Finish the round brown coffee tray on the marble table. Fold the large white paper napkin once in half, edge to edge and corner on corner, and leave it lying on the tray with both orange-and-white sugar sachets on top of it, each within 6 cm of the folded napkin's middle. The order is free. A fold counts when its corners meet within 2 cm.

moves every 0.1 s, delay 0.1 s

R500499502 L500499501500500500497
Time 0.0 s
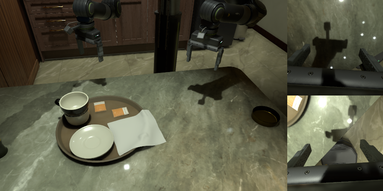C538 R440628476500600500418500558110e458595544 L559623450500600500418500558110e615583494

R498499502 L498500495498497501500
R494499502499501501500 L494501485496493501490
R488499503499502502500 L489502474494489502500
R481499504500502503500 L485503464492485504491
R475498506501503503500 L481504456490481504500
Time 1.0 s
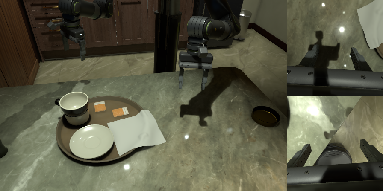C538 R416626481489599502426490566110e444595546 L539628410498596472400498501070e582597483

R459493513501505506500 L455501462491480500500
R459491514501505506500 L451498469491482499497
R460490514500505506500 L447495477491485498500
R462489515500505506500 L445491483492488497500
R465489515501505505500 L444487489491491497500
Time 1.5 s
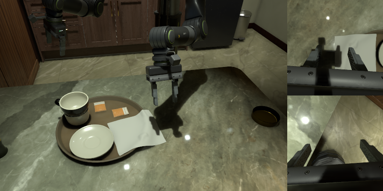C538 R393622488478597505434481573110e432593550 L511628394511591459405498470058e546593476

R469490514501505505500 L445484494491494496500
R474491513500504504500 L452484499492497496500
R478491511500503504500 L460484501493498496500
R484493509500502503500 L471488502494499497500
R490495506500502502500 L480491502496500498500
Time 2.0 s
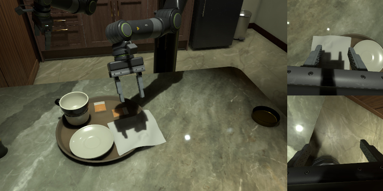C538 R379617494471595508441476577110e424591553 L487620392520583448407500464058e522585478

R495497503 L490495502498500499500
hold
L501499502
L501499502
R501499502
hold
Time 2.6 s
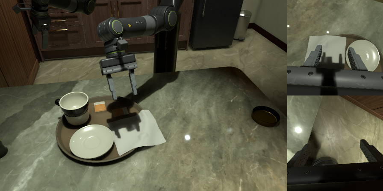C538 R378617495471595508442475578110e423591553 L484619392521582447407500464058e519583478

hold
L501498503
L502498503
hold
hold
hold
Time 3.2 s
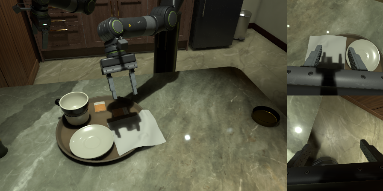C538 R378617495471595508442475578110e423591553 L484619393521582447407500464058e520584478

R500501501 L501500502
R501506501e499504498 L501505502e497502498
R501513501e499512498 L500512502e497510498
R500519501e499517498 L500519501e497515498
R500523501e499519499 L500523501e497517499
R501525502e500520499 L501525502e498518499
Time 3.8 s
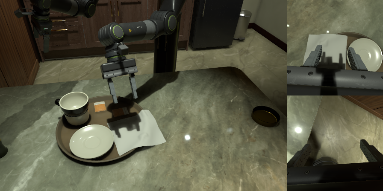C538 R378624495471595508442475578110e423599553 L484626393521582447407500464058e520592478

R501521502e500518499 L501521502e498517499
R501518501e499517498 L501518502e497515498
R500518501e499517498 L501517501e497515498
R500519501e499517498 L501519501e497516498
R500519501e499518498 L501519501e498516498
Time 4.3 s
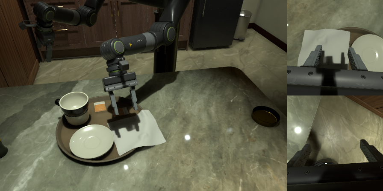C538 R378636495471595508442475578110e423610553 L484638393521582446407500464058e520603479

R501520501e499518498 L501519502e498517498
R501519502e499518498 L501518502e498516498
R501517502e499517498 L501517502e498516498
R500512501e498515497 L501512501e498514497
R500505501 L501505501
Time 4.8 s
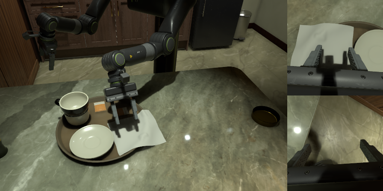C538 R378647495471595508442475578110e423621553 L484649393521582447407500464058e520614478

hold
hold
hold
hold
L501509501
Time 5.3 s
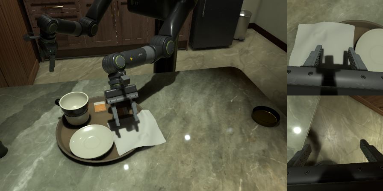C538 R378648495471595508442475578110e423622553 L484650393521582447407500464058e520615478

L501518500
L502520500
L502517500
L501514501
L501510501
